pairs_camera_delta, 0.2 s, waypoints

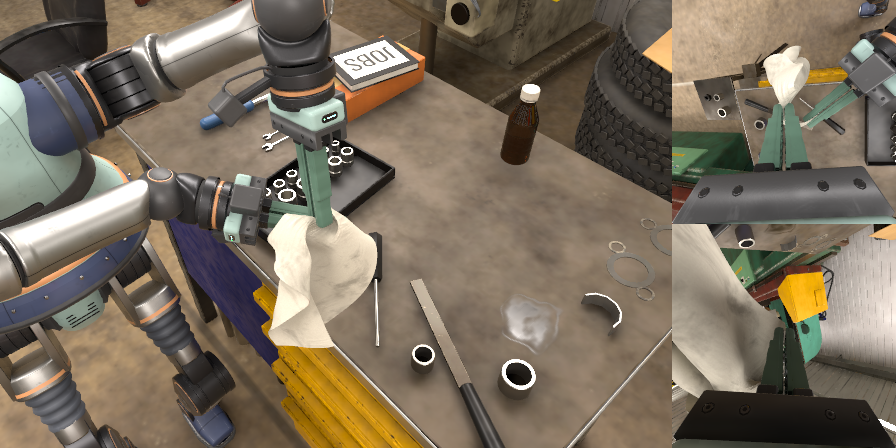R 0 2 728, 98 18 4, 15 -91 38, 2. L -18 -12 632, 10 82 56, -61 -39 69, 3. Camera 1651, -4 -68 -73

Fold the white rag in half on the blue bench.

R: position x=+0 y=+0 z=+0 grip=-2 | L: position x=+0 y=+0 z=+0 rotation rx=+0.0 ry=+0.1 rz=+0.0 grip=-3
